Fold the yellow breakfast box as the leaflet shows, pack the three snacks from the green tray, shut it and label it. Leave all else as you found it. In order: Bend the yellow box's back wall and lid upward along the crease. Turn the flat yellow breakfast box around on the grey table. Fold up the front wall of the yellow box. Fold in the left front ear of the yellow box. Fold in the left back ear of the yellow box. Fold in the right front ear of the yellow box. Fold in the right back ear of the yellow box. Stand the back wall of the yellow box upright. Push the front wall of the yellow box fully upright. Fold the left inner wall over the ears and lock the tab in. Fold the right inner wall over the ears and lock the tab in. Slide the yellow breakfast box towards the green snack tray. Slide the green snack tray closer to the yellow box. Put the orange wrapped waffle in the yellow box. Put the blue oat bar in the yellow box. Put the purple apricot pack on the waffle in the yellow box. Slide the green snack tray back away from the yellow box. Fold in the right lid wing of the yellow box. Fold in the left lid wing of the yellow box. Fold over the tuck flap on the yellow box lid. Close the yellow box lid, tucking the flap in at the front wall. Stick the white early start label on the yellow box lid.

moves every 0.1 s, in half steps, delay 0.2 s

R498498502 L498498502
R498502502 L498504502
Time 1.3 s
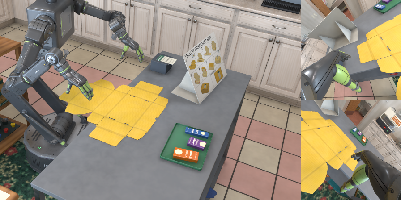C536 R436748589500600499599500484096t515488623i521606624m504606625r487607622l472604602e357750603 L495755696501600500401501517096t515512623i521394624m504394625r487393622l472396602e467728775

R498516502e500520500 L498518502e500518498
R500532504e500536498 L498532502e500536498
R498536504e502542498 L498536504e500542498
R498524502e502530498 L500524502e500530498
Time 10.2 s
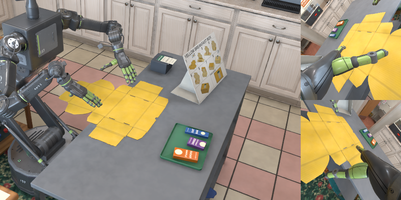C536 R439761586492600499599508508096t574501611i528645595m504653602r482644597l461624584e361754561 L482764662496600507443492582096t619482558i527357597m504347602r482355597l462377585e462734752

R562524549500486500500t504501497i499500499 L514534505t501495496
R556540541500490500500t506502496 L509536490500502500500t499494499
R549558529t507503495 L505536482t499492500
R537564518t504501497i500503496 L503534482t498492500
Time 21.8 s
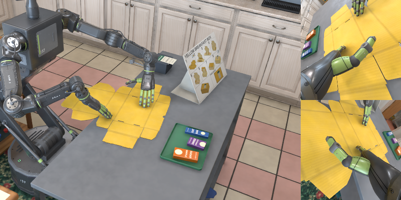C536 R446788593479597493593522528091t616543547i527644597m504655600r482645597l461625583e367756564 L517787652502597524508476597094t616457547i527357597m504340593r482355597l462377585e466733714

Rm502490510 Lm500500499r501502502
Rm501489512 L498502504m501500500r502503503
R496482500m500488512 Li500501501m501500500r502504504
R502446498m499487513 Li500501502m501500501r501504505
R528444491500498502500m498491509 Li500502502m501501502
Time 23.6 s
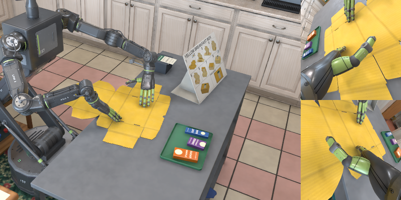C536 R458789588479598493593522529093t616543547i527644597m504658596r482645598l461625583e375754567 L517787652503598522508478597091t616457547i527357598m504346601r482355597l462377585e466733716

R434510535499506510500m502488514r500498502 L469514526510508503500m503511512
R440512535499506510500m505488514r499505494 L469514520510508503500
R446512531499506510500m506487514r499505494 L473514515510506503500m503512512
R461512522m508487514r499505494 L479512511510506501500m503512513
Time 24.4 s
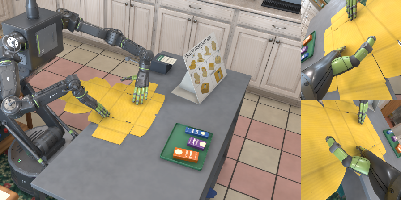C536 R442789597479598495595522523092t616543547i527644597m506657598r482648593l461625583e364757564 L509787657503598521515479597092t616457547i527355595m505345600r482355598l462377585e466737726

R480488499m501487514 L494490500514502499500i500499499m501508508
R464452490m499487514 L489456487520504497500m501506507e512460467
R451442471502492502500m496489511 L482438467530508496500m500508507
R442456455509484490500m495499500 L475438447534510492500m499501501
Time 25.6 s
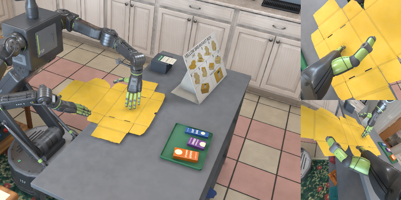C536 R421784577504600509583492555090t616543547i527644597m504653602r482645597l461625583e325743556 L502776640515580558520440578091t616457547i527356597m505346601r482355598l462377585e461722693

R472536464515476475500 L505514526508500498500m498507509
R481548471517478475500 L503512518m497510513
R495566482519480475500
R506588494519484475500
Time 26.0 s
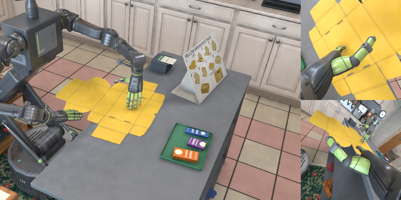C536 R415790569520595523569470566090t616543547i527644597m504653602r482645597l461625583e321749560 L503776644517579559520439577094t616457547i527357597m504339592r482355598l462377585e463723695

R516602509521488477500 L501510512510498499500m498512514
R523606517521490481500 Lm498512514
R532582538515492487500
R541544566508496492500 L501512514m499512514
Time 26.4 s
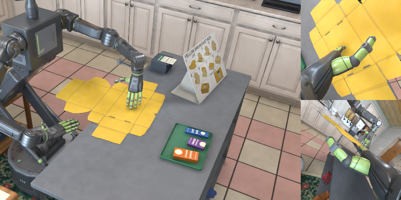C536 R418809568533585541554448566090t616543547i527644597m504653602r482645597l461625583e333766569 L503776644517579558520439577093t616457547i527357597m504341595r482355598l462377585e463723695

R544514582
R545496588e501518522
R545490588e501516518
R545490590e507518520 Lm499512514
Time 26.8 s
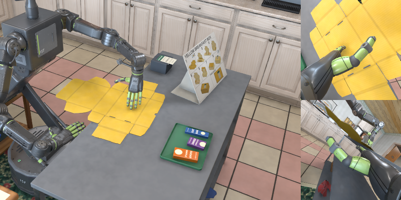C536 R425818580536581547549441564090t616543547i527644597m504653602r482645597l461625583e338772575 L504776644517580558520440577093t616457547i527357597m504341595r482355598l462377585e463723696

R536480576500504502500e503512514
R523460553500506506500
R506448534501512512500 Lm499512514
R495446528503518520500
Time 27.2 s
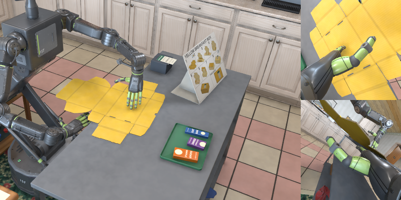C536 R435815600535582546551442564090t616543547i527644597m504653602r482645597l461625583e338775578 L504776644516580558520440577093t616457547i527357597m504342596r482355598l462377585e463723696

R491448526505520524500
R493448526505522526500m500501499 Lm499512514
R495448528505524526500m501502498
R499448526503524524500m501502497 Lm499512514
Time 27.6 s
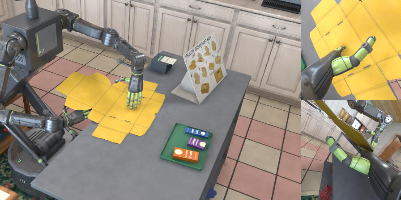C536 R433805605528586543567450555090t616543547i527644597m504653603r482645597l461625583e332769572 L504776644517580558520440577093t616457547i527357597m504342596r482355598l462377585e463723696

R501450526501524522500 Lm499512514
R505450526497526522500m500502497l499501498
R507450526493528520500m500501498r500505494l497503495 Lm500510512
R511454525491528520500m500500499r500505494l496503495 Lm500507508
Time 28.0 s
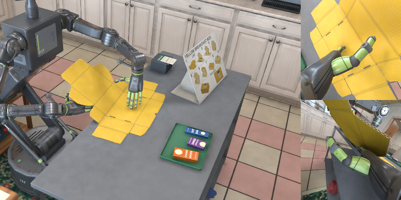C536 R433795611519590539584464541091t616543547i527644597m505654601r482645598l461624584e332762566 L504776644516580558520440577092t616457547i527357597m504343598r482355598l462377585e463723696

R517456523491528518500m499499501l496503495 Lm501504504
R521456521489528517500l497503495 Lm501499498
R523458521489528519500m500500501r500504494l499503495 Lm503495493
R527460523491528520500m500500501l502504495 Lm505495493
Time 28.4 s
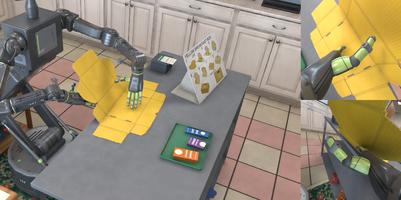C536 R435787615512595529595480525091t616543547i527644597m504654601r482645598l457625582e341765567 L504776644517580558519440577091t616457547i527357597m503345601r482355598l462377585e463723696

R521470517493520514500r501504494l505504494 Lm506495493
R512484509r501504493l506504494 Lm508496493
R502494502498502500500m501501499r502505493l505499502 Lm510499497
Rm501502498r501505495l504492511 Lm511505506
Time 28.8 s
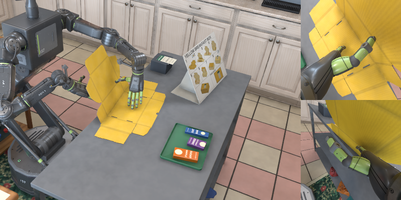C536 R438780619505597523599493509090t616543547i527644597m504653603r482644597l459628578e353767569 L505776645516579559518439577094t616457547i527357597m503340593r482355598l462377585e463723696

Rm501502497r501499502l500492511 Lm511511515
Rm501504494r500497505l498495506 Lm510512515
Rm500504493r499498503l498500500 Lm509512514
Rm499506492r498499502l499501499 Lm508512514
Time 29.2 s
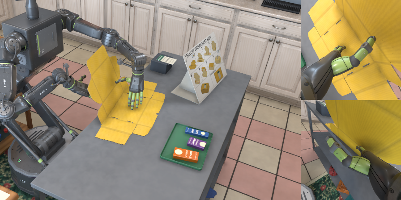C536 R439780619505597522599493508090t616543547i527644597m505653603r483645597l464623585e354767570 L505776645516579559517438577095t616457547i527357597m505338590r482355598l462377585e463723696

Rm498507491r499501499l499501499 Lm506512514
R496510494502490494500m497506493r500502498 Lm505511512
R491522482507478486500m497504496r500503496 Lm504511513
R485532473509470482500m497501500 Lm503510512
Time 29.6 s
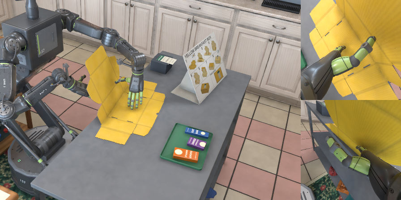C536 R438780619505597522599492509090t616543547i527644597m504653602r482644599l462623585e352767569 L504776644516579559517439578093t616457547i527357597m506342595r482355598l462377585e463723696

R485538471509468480500m498498503r500503496 Lm502509511
R487540471509470478500r500505494 Lm501509511
R489542471511470479500m500499502r499505494 Lm502510512
R491544474511470479500m502500500r497504494
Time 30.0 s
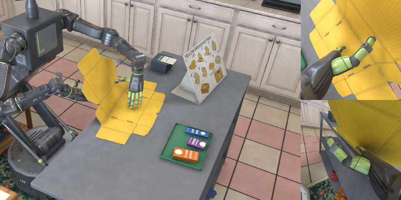C536 R436786614512595530593479530090t616543547i527644597m502653602r484644599l462623585e339762565 L504776644516579558518439577093t616457547i527357597m504342596r482355598l462377585e463723696

R491548474511472479500m502501499r495504494 Lm503511513
R491550474507474478500r494504494 Lm503512514
R491550478503474476500r495504494 Lm504512514
R489548473499476474500r498504494 Lm504512514
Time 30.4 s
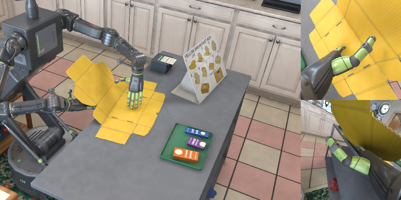C536 R434796609519589541580462547090t616543547i527644597m504653603r481647596l462623585e334763566 L504776644516580558518440577093t616457547i527357597m504342596r482355598l462377585e463723696

R484546463497478474500r502503495 Lm505513514
R473534443497484482500r504499501
R462518420496490492500r503497504 Lm505513514
R455508406498496496500
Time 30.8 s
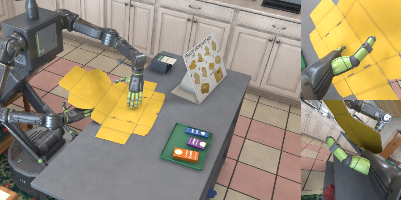C536 R432805603526585545564450558091t616543547i527644597m504654602r479651589l462623585e333768571 L504776644516580558519440578092t616457547i527357597m504343597r482355598l462377585e463723696

R453506403498498498500
R455506406
R455504406498498500500r500503496 Lm504513513
R472476424494498504500e499466472
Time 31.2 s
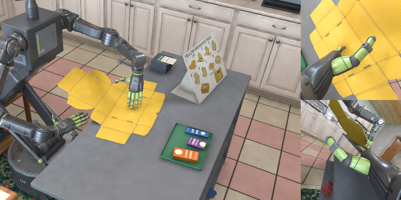C536 R424807583529584546559447561091t616543547i527644597m504654602r482645597l462623585e330766569 L504776644516580558518440578092t616457547i527357597m505343598r482355598l462377585e463723696

R496432454484502509500
R513402475475504515500r500502498
R517394483473504517500 Lm503512513
R519394485475506515500r500500499 Lm503512512
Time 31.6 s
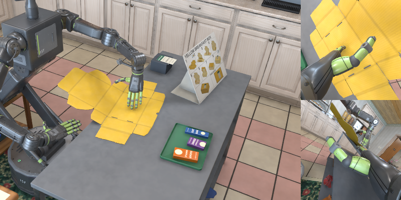C536 R418802567527587541560452564091t616543547i527644597m504654602r482647596l462623585e329758563 L504776643516580558518440578092t616457547i527357597m505344599r482355598l462377585e463723696

R523396487475506515500r500498502
R532408500475510517500r500498503 Lm502512513
R541426518477514521500 Lm502511512
R550452539481520521500 Lm501510511
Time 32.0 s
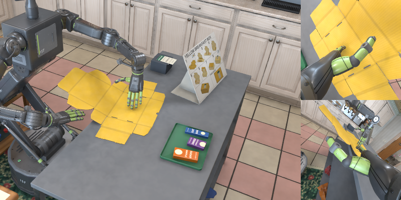C536 R423777562516597520568475569091t616543547i527644597m504654602r482646596l462623585e332743554 L504776644516580558519440578092t616457547i527357597m505344598r482355598l462377585e463723696

R557480555485524519500r500500499 Lm501511512
R563498567487528519500r500501498 Lm501512513
R566504574489528519500r500502497
R568508576489528517500r500504495 Lm501513513
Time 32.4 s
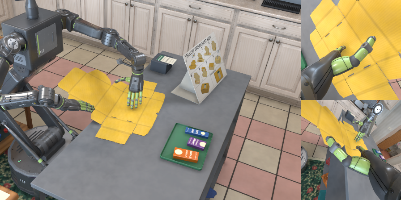C536 R433770570503600505580495559091t616543547i527644597m504654602r482645598l462623585e345743553 L504776644516580558519440578092t616457547i527357597m504344598r482355598l462377585e463723696

R570510576489528517500 Lm502513513
R568512574489528517500
R564520569489526517500r500500499
R547534553491518512500r500499501
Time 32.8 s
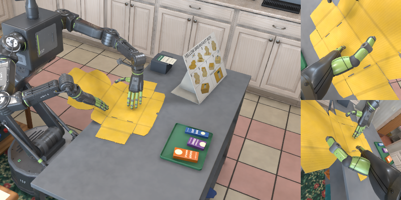C536 R447773585489599497591512541091t616543547i527644597m504654602r482647595l462623585e367747559 L504776644516580558519440578092t616457547i527357597m504344599r482355598l462377585e463723696

R527548529496510506500r500500499 Lm502512512
R507556510 Lm502511512
R496554504500502502500
R486542497498500504500r500503496 L499492516510500501500m502510511
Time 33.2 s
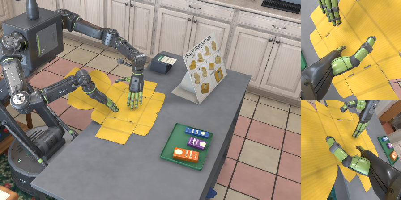C536 R455781594480598494593521529091t616543547i527644597m504654602r482645598l462623585e376750565 L504776644516580558519440578092t616457547i527357597m504344599r482355598l462377585e463723696

R480532495498500506500 L503460518506500500500m502511512
R482518497498500506500m500499501 L515456525496498502500m501510509
R486512499m499497503 L527480529480496505500m499497497
Rm499495506r499504494 L534512536472494509500m498493493
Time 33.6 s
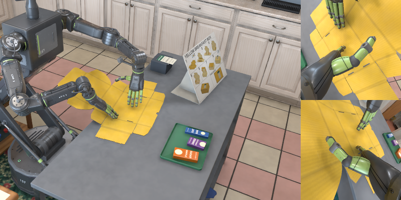C536 R454788593479597493593523529093t616543547i527644597m505657597r483645597l462623585e373752565 L505773646516579559519439577087t616457547i527357597m506353609r482355598l462377585e464722697

Ri500499501m499490512r499504494 L536526538468492508500m498492492e515524563
Ri500498502m499488514r499504494 L536530534466492508500m499496495e511524557
Ri500498503m499488514r499504494 L536532532466492508500
Rm499488514r500501498 L529544528472494507500m500499499
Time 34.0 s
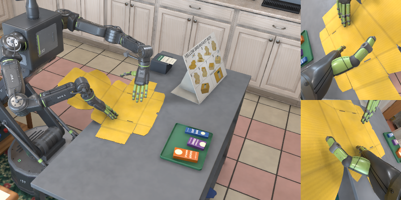C536 R453789593479598493593522529094t616543547i527644596m504659594r482647595l462623585e372753564 L511773652510590543518456588089t616457547i527357597m505349604r482355598l462377585e467724709

Rr500499501 L523556521478494505500
Ri501499500m500488513 L515554521
R492510498i501503495m501488513r500501499 L509540526502498498500
Ri501504494m501488513 L503520522506500496500
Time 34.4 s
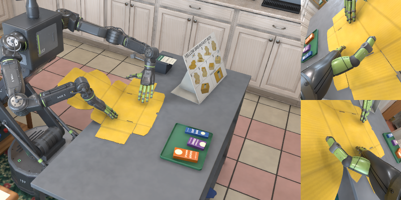C536 R453789594480598493593521529092t616543547i526642599m504657597r482646596l462623585e372753564 L518785657503598522515478596090t616457547i527357597m504347602r482355598l462377585e466733718

Ri501503496 L499514514m498505507
Ri500500501m501489512r500499500 L498510508506500500500m498509511r501501501
Ri499498503 Lm497512514r501501501
Rm501490512r501497503 Li500501501m497512514r501501500
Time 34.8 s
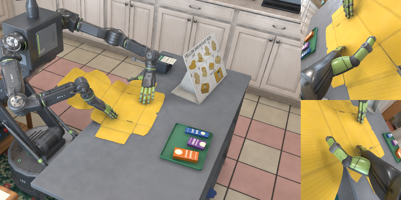C536 R453789594480598493593521529093t616543547i528646593m504657597r482648594l462623585e372753564 L519788660504598522515478596094t616457547i527356596m505341594r482354596l462377585e466734720

R497510490498502508500 L487508521510500501500m497512514r502501500
R501508478496504508500m500490512 L472510547512504503500m497512514
R512508469496498506500m497488514 L455512558512498503500m501512514r500500501
R522508465496490506500m489487514 L439512553510488503500m508512514
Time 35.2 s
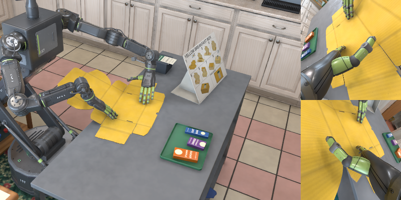C536 R453789593480598493594521528093t616543547i527644596m507658597r482645597l462623585e372753564 L518788660504598521515478596093t616457547i527357597m501342596r483355597l462377585e466734721

R528510467498484508500m487487513 L428512544510482503500m513512514r499500501e488512585
R532510472499482510500m487488512 L424512538510482505500m513512514r499501501
R533512476497482510500m487487512 L420512534510482505500m513513514
R535514482497482510500m488489510 L418514528510482505500m513513514
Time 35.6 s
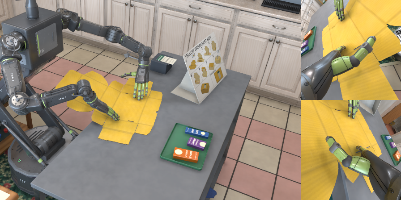C536 R458788587483598491591520536091t616543547i527644596m508654602r483644598l462623585e374751564 L507788670502598522508478597092t616457547i527357597m501342597r483355597l462377585e464738740

R537514488497482510500m488492507 L417514524510482505500
R538516492495482512500m491495504 L417514520512482505500m508513514
R538516498495480512500m495499501 L417514516512482505500m503512513
R538516504495480512500m502502498 L417514510510484505500m498510511
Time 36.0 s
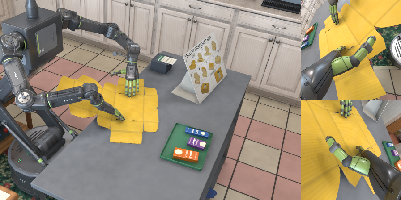C536 R467788584485598489584518551089t616543547i527644596m499650605r483644598l462623585e384748568 L489788675498598521491479597092t616457547i527357597m509343598r482356598l462377585e458739757

R538514510495480510500m509504497 L418514506510484505500m495508510
R537512516495480510500m513502498 L416514502512484507500m496509510
R535510520495478510500m513499501 L418512496512482507500m501509511
R533506524496478508500m513493507 L420512490510482505500m509507510r501500500
